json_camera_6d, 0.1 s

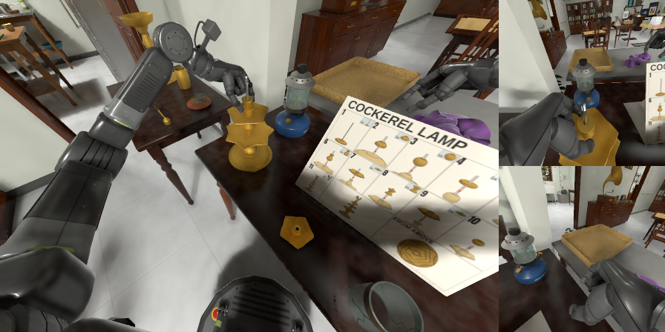R 430 -173 443, -44 43 79, 32 -75 58, 29, tips 15 16 125, 15 77 125, 7 43 74, -10 40 66, -22 39 60. L -9 -191 498, 46 73 50, -53 68 -51, 29, tips 15 -16 124, 15 -77 126, 7 -43 71, -10 -41 62, -21 -40 57. Base. Camera 499, -4 -62 -78
{"right": {"position": [0.430, -0.173, 0.443], "rotation": [-0.838, -0.509, -0.195, 0.318, -0.747, 0.584], "gripper": 0.029, "thumb": [0.015, 0.016, 0.125], "index": [0.015, 0.077, 0.125], "middle": [0.007, 0.043, 0.074], "ring": [-0.010, 0.040, 0.066], "little": [-0.022, 0.039, 0.060]}, "left": {"position": [-0.009, -0.191, 0.498], "rotation": [0.716, 0.030, -0.697, -0.526, 0.679, -0.512], "gripper": 0.029, "thumb": [0.015, -0.016, 0.124], "index": [0.015, -0.077, 0.126], "middle": [0.007, -0.043, 0.071], "ring": [-0.010, -0.041, 0.062], "little": [-0.021, -0.040, 0.057]}, "base": [0.000, 0.000, 0.000]}

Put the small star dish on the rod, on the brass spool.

{"right": {"position": [0.430, -0.173, 0.443], "rotation": [-0.838, -0.509, -0.194, 0.318, -0.747, 0.584], "gripper": 0.029, "thumb": [0.015, 0.016, 0.125], "index": [0.015, 0.077, 0.125], "middle": [0.007, 0.043, 0.074], "ring": [-0.010, 0.040, 0.066], "little": [-0.021, 0.039, 0.060]}, "left": {"position": [-0.010, -0.191, 0.498], "rotation": [0.717, 0.030, -0.697, -0.526, 0.679, -0.512], "gripper": 0.030, "thumb": [0.016, -0.015, 0.124], "index": [0.015, -0.077, 0.126], "middle": [0.007, -0.043, 0.073], "ring": [-0.010, -0.041, 0.064], "little": [-0.021, -0.039, 0.059]}, "base": [0.000, 0.000, 0.001]}
